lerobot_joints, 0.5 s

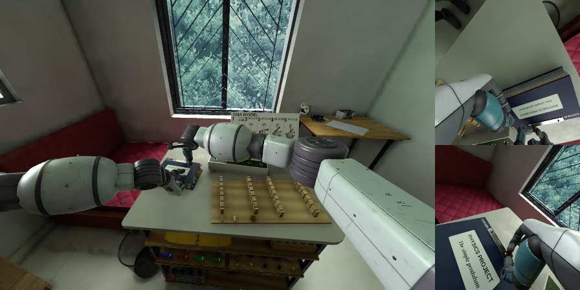R joints 112 11 -92 73 53 -60 54, 889 160 56, 0 0 -100, 95 31 0, 2, tips 24 42 132, 26 76 135, 9 54 89. L joints 112 57 -99 119 -134 47 73, 763 166 77, 94 -25 -25, 30 19 94, 0, tips 22 -43 153, 24 -73 154, 9 -54 93. Torso joints 381. Base. Head 0 32. Camera 241 -1 573, 85 0 -53, 0 -100 0
{"right_j1.pos": 112.2, "right_j2.pos": 11.0, "right_j3.pos": -91.8, "right_j4.pos": 72.9, "right_j5.pos": 53.4, "right_j6.pos": -59.5, "right_j7.pos": 54.2, "right_grip.pos": 2, "right_thumb_x.pos": 24.3, "right_thumb_y.pos": 42.4, "right_thumb_z.pos": 132.0, "right_index_x.pos": 26.5, "right_index_y.pos": 75.7, "right_index_z.pos": 134.8, "right_middle_x.pos": 8.8, "right_middle_y.pos": 54.0, "right_middle_z.pos": 88.5, "left_j1.pos": 111.6, "left_j2.pos": 57.0, "left_j3.pos": -99.2, "left_j4.pos": 119.0, "left_j5.pos": -133.6, "left_j6.pos": 47.2, "left_j7.pos": 72.8, "left_grip.pos": 0, "left_thumb_x.pos": 21.6, "left_thumb_y.pos": -43.0, "left_thumb_z.pos": 153.4, "left_index_x.pos": 24.1, "left_index_y.pos": -72.6, "left_index_z.pos": 154.4, "left_middle_x.pos": 8.5, "left_middle_y.pos": -54.3, "left_middle_z.pos": 92.9, "t1.pos": 380.7, "forward.pos": 0.0, "left.pos": 0.0, "turn_left.pos": 0.0, "pan.pos": -0.1, "tilt.pos": 32.0}

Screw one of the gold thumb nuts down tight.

{"right_j1.pos": 111.2, "right_j2.pos": -2.6, "right_j3.pos": -90.3, "right_j4.pos": 59.5, "right_j5.pos": 45.2, "right_j6.pos": -93.4, "right_j7.pos": 102.0, "right_grip.pos": 0, "right_thumb_x.pos": 25.5, "right_thumb_y.pos": 53.7, "right_thumb_z.pos": 127.3, "right_index_x.pos": 29.0, "right_index_y.pos": 63.9, "right_index_z.pos": 129.0, "right_middle_x.pos": 8.8, "right_middle_y.pos": 54.2, "right_middle_z.pos": 80.4, "left_j1.pos": 111.0, "left_j2.pos": 56.9, "left_j3.pos": -99.5, "left_j4.pos": 118.6, "left_j5.pos": -134.5, "left_j6.pos": 46.8, "left_j7.pos": 73.1, "left_grip.pos": 7, "left_thumb_x.pos": 21.6, "left_thumb_y.pos": -43.2, "left_thumb_z.pos": 153.3, "left_index_x.pos": 22.3, "left_index_y.pos": -89.5, "left_index_z.pos": 156.9, "left_middle_x.pos": 8.2, "left_middle_y.pos": -54.4, "left_middle_z.pos": 93.3, "t1.pos": 380.4, "forward.pos": 0.0, "left.pos": 0.0, "turn_left.pos": 0.0, "pan.pos": -0.1, "tilt.pos": 32.2}
